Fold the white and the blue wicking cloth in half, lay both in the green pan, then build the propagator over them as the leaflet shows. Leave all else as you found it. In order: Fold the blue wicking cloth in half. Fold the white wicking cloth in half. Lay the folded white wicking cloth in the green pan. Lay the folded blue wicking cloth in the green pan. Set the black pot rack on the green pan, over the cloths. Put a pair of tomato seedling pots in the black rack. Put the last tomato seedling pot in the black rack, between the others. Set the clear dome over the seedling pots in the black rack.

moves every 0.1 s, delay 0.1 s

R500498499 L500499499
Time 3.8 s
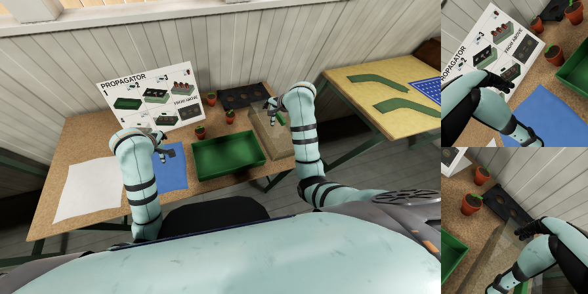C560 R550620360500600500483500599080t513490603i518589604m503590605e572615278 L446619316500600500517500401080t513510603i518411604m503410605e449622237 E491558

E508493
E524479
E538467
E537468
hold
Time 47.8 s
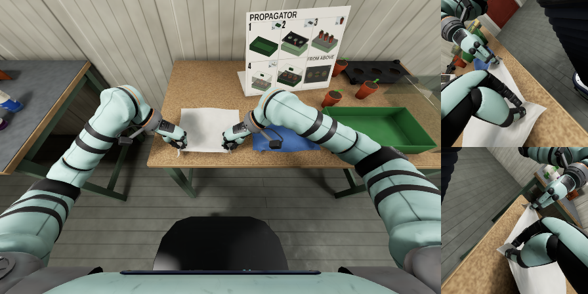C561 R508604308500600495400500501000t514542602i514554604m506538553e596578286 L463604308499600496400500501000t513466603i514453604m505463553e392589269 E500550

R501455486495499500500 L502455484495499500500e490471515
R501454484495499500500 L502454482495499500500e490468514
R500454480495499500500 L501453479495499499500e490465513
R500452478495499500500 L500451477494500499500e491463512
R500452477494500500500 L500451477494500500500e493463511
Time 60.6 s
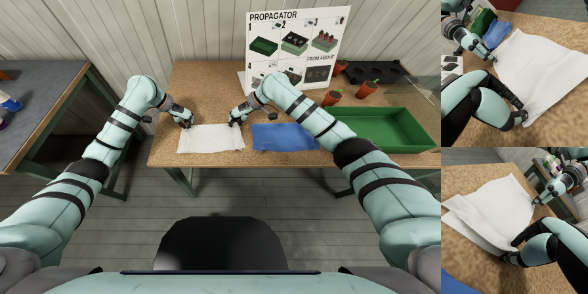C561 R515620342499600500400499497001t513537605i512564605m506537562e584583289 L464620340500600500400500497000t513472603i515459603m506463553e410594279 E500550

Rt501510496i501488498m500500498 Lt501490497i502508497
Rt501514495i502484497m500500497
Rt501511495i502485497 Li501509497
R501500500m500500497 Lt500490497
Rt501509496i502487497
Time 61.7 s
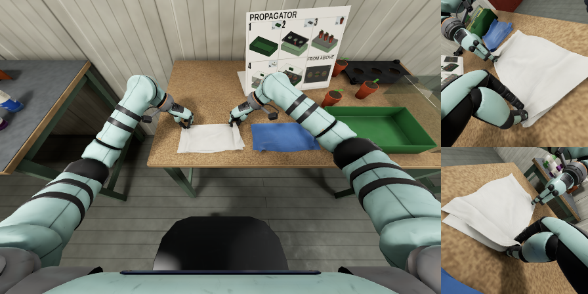C561 R514617340500600500400500497000t514544603i513557605m506538556e585582289 L464617337500600500400500497000t513471604i515459605m506463553e408593278 E500550

R499467482501499500500m500500498 L500467480500499500500i501512495
R499461479500498500500m500500498 L500461477500499500500i501512495e485487500
R499458478m500500498 L500458477e485484502
R499458479m500500498 L500457477499499500500t503490497e485480504
R499456479500499500500m500500498 L501456477e485477506
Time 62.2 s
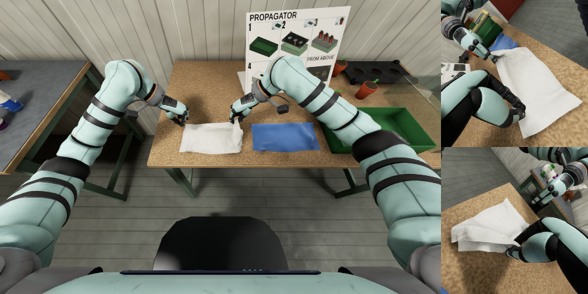C561 R514596329500600501400500495000t513544603i513557605m506538554e592573290 L464596326499600501400499495000t510468603i515462604m506463553e399586278 E500550

R500454478 L501454478i502510496
R501453477 L501453477
R501452478 L501452477t504487496
R501460482 L501460481t504490497i501506497m500499499
R501473487 L501472487t503497500i500498501e497484505
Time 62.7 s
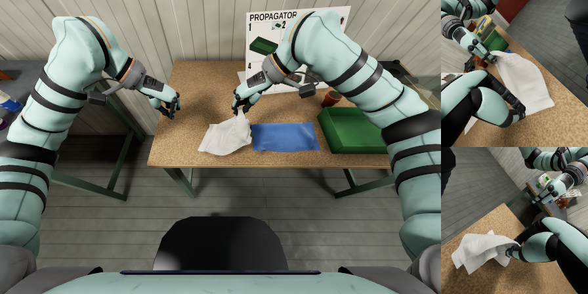C561 R514573319500600501400500495000t513544603i513557605m505538553e597558292 L464573315499600500400499495000t509468604i515462604m506462552e391569282 E500550

R500487494 Lm500500501
L500496499m500501503
R500499500 Lm500501504
Li501501499
hold
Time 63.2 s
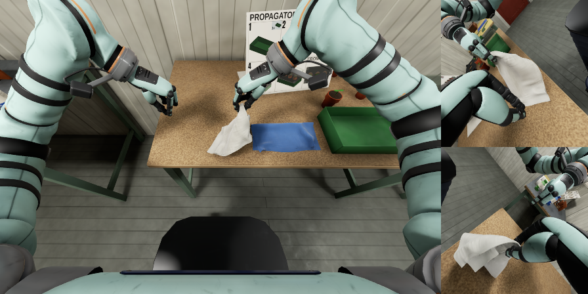C561 R514571318500600501400500495000t513544603i513557605m505538553e598556292 L464571314500600500400500495000t510468604i515460605m505463556e391567282 E500550

Lt502497499m500500501
Lt502498499i500499500m500500501
Lm500500502
Lt502497499i500499500
Lm500500501
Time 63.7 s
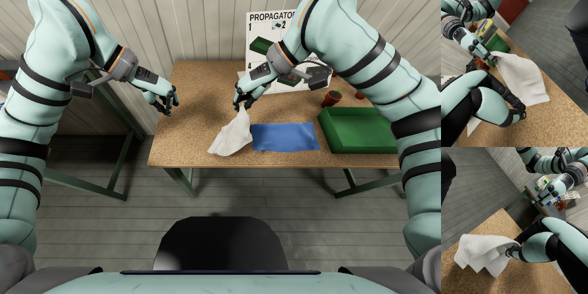C561 R514571318500600501400500495000t513544603i513557605m505538553e598556292 L464571314500600500400500495000t510469604i516462604m505463558e391567282 E500550

hold
Lm500500499
hold
hold
hold
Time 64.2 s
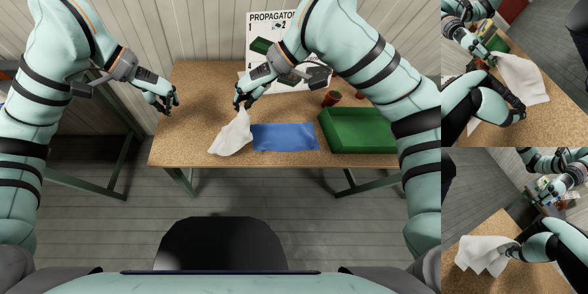C561 R514571318500600501400500495000t513544603i513557605m505538553e598556292 L464571314500600500400500495000t510469604i516462604m505463557e391567282 E500550

hold
hold
Li500498500
hold
Li500498500
Li500498500
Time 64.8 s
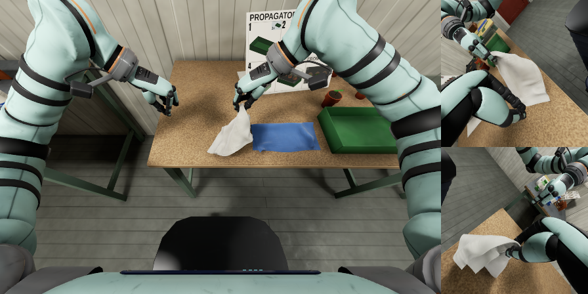C561 R514571318500600501400500495000t513544603i513557605m505538553e598556292 L464571314500600500400500495000t510469604i516462604m505463557e391567282 E500550

Li500498500
Li500498500
hold
R504500500500501500500 L504502501500501500500t501499499i500496501
R511505503500502500500 L511510507500502500500t501507500i499487503m500501502
R517510506500503500500 L518517513500503500500t501518501i499474503m500501504
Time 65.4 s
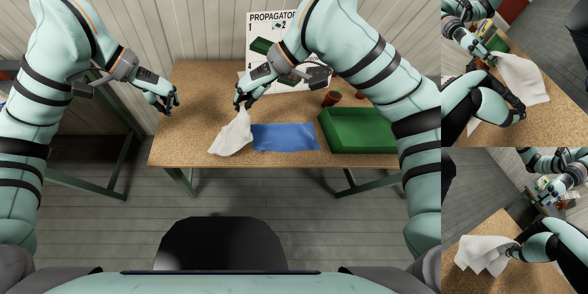C561 R516572318500600501400500495000t513544603i513557605m505538553e600556291 L466573315500600500400500496000t510469604i516461604m505463557e393569284 E500550

R522514508500504500500 L522522516501504500500t501520500i499473502m500500505
R523515509500505500500 L524524517501505500500t501515500i498480499
R523514508500505500500 L524525517500505500500i498488498
R522515507500504499500 L523524516501505500500t501502500i499495498e531519507
R520516508500504499500 L522524515501505499500i499498499
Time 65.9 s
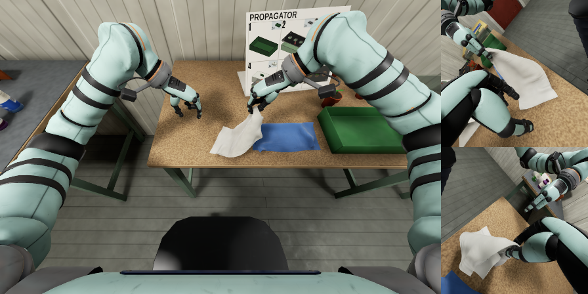C561 R528582324500600500400500504000t513544603i513557605m505538553e607561284 L479588326500600499400500506029t512489604i513432606m505463562e408578289 E500550

R518516508500504500500 L522524514501506499500
R517517507500504500500 L521524514501506500500
R515518507500504500500 L521524513501505500500t501499500i500501500
R514518507500503500500 L521524513501506500500i500501500
R513517506500503500500 L520523512501506500500
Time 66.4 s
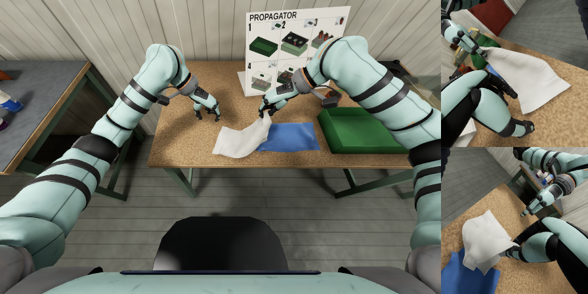C561 R537591328500600500401500511000t513544603i513557605m505538553e610567278 L489601333500600499401500516028t513489604i513433605m505463562e423584291 E500550

R512515506501503499500 L517519510501505500500
R508510504501502499500 L512513506501503500500
R503504501 L505505502
hold
hold
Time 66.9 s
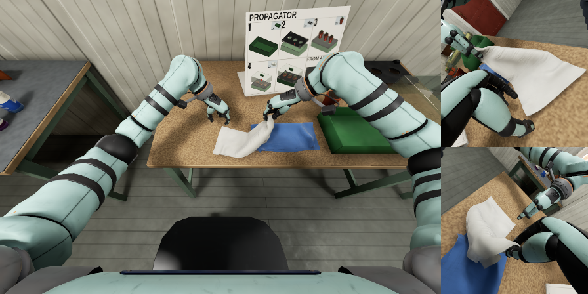C561 R542597331500600500401500514000t513544603i513557605m505538553e611569276 L496609338499600500402499522027t513488604i513433605m505463562e430585292 E500550

hold
hold
hold
R499498498
R498497498
